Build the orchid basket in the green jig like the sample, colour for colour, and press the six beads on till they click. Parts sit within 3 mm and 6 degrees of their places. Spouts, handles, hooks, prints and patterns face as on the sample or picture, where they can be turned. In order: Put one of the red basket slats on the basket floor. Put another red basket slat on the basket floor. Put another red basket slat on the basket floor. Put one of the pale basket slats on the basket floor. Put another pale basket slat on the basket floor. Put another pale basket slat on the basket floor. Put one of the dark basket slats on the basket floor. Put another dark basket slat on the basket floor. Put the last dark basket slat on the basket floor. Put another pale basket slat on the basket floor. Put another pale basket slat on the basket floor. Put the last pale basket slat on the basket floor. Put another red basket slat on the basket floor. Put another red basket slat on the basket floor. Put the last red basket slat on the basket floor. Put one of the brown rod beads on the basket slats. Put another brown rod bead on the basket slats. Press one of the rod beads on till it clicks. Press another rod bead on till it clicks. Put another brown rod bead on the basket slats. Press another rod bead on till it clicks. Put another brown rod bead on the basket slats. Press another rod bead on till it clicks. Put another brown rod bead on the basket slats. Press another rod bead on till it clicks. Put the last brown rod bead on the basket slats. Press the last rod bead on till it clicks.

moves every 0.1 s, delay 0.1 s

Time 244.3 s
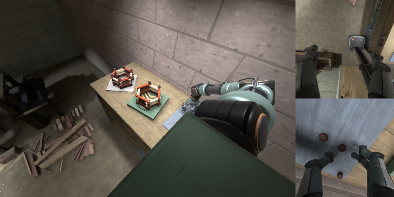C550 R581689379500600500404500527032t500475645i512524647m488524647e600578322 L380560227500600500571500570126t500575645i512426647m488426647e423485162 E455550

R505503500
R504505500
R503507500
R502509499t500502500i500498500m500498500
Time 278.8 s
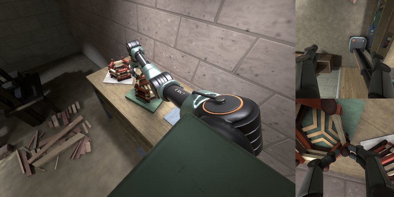C550 R482638422504599513404500529020t500480645i512516646m488518647e517589344 L381560227500600500571500570126t500575645i512426647m488426647e423485161 E455550

R501498499t500499500
R501493499i500503500m500501500
R502488499t500504500i500496500m500495500
R502487498
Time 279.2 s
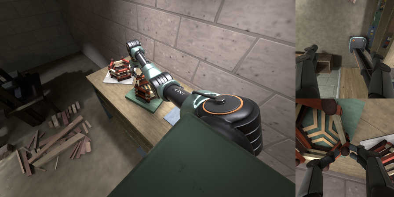C550 R483636422504599513404500529023t500479645i512519646m488519647e517589344 L381560227500600500571500570126t500575645i512426647m488426647e423485161 E455550

R502490498t500504500m500495500
R502494499t500504500i500495500m500494500
Rt500504500i500495500m500495500
R501500499t500504500i500495500m500494500
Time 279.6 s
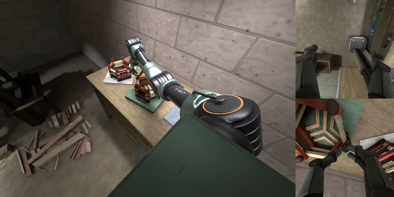C550 R483634422504599513404500529012t500484645i512513647m488513647e517588345 L381560227500600500571500570126t500575645i512426647m488426647e423485161 E455550

R501502499t500504500i500495500m500494500
R500503499t500504500i500495500m500494500
R500504498t500504500i500495500m500495499
R502508498t500504500i500496500
